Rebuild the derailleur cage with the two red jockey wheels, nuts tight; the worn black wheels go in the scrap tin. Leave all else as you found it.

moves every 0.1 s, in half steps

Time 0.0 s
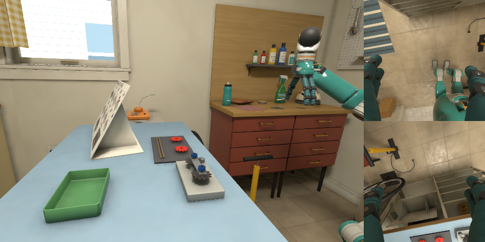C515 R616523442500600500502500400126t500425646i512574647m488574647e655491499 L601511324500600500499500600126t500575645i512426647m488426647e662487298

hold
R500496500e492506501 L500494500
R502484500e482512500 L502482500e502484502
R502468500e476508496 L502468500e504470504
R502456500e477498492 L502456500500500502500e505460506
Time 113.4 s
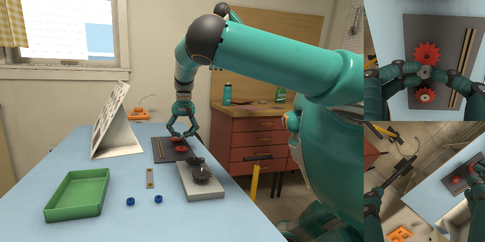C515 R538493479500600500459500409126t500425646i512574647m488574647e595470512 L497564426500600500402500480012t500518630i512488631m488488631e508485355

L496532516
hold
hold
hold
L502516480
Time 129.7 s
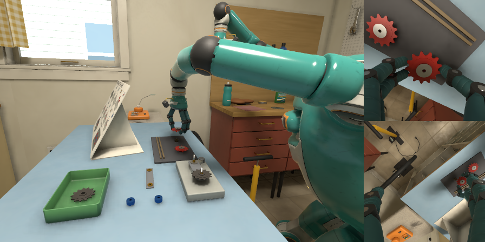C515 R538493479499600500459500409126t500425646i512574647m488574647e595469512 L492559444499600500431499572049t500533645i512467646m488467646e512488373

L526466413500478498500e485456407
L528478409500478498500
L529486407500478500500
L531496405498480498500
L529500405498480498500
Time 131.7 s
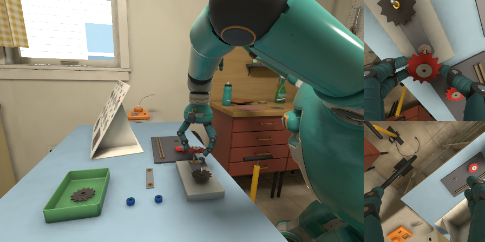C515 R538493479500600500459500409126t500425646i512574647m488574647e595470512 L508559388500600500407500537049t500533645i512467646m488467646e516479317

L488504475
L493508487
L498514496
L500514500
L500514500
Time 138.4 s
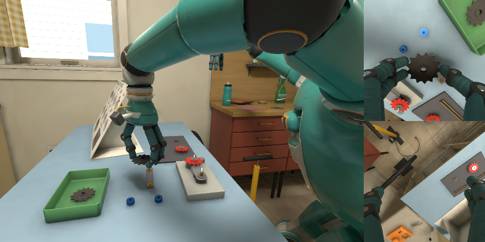C515 R538493479500600500459500409126t500425646i512574647m488574647e595470512 L469553358501600500416500555048t500533645i512468646m488466647e521483304

L402504487498530502500
L404510487500530500500
L402514485500530502500
L408522486500530502500
L415530488500528502500
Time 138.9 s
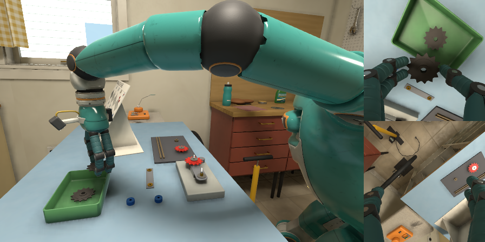C515 R538493479500600500459500409126t500425646i512574647m488574647e595470512 L443557354501600500435500576048t500533645i512468646m488466647e511489321

L433544490500524502500
L457552494498520502500
L478540496498514502500
L490516499
hold
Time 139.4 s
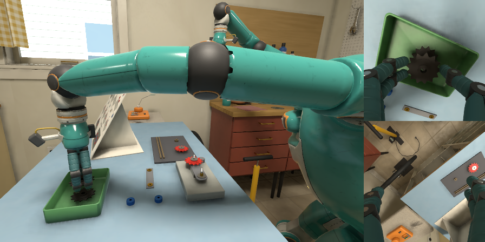C515 R538493479500600500459500409126t500425646i512574647m488574647e595470512 L435565353500600500445500584048t500533645i512468646m488466647e506499333

L500500500
hold
L500518500
L500540500500498500500
L500540500
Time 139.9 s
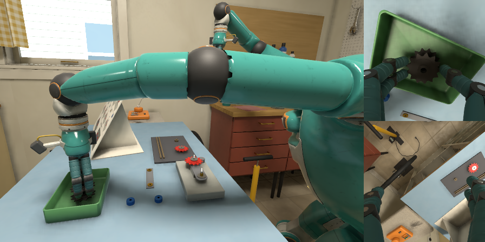C515 R538493479500600500459500409126t500425646i512574647m488574647e595470512 L435571353500600500445500583048t500533645i512468646m488466647e506501333

L500526500
L500512500
hold
L500500500
hold
Lt500493499i500505499m500506499
L500500500t500497500i500502500m500503500
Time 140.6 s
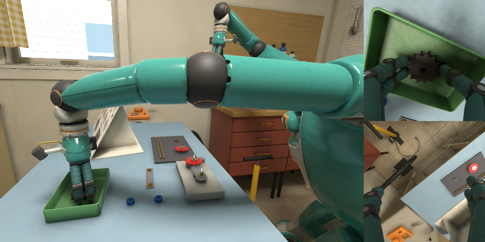C515 R538493479500600500459500409126t500425646i512574647m488574647e595470512 L435573353500600500445500583049t500533645i512468646m488466647e506503333

Lt500501500i500499500m500499500
Lt500502500i500498500m500498500
Lt500503500i500497500m500497500
L500492500t500504500i500496500m500496500
L500480500t500507500i500493500m500494500
L500466500
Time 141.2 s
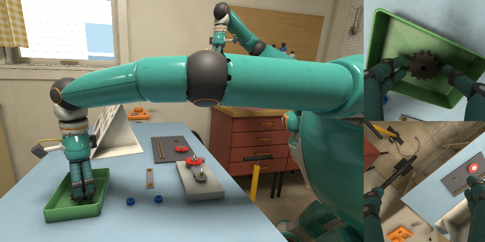C515 R538493479500600500459500409126t500425646i512574647m488574647e595470512 L435571353500600500445500583059t500538646i512463647m488462647e506502333

L502458502m500497500
L520456520500496500500
L544462544500490500500
L560470561500486500500e515450468
L569482568500484500500e512456479
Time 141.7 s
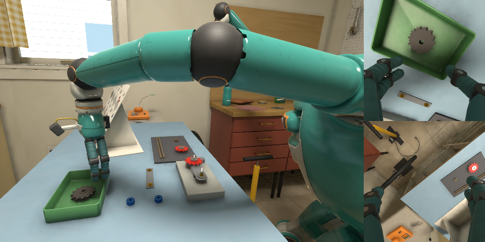C515 R538493479500600500459500409126t500425646i512574647m488574647e595470512 L441561359499600500441500580065t500542646i512459646m488459647e509492327

L573490572500482500500
L573492572502482498500
L573494570502482498500
L573494570500480500500
L573496570500480500500
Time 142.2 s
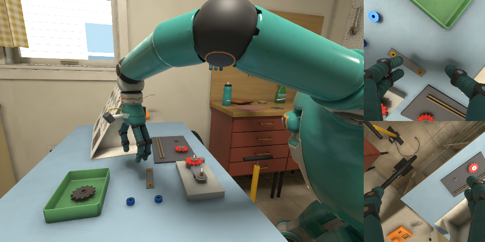C515 R538493479500600500459500409126t500425646i512574647m488574647e595470512 L461559379499600500428500569065t500542646i512459646m488459647e511485325

L575498571502482498500e500482522
L573498570502482498500e499480530
L573500572500480498500
L567504576500480500500
L562512581502482500500
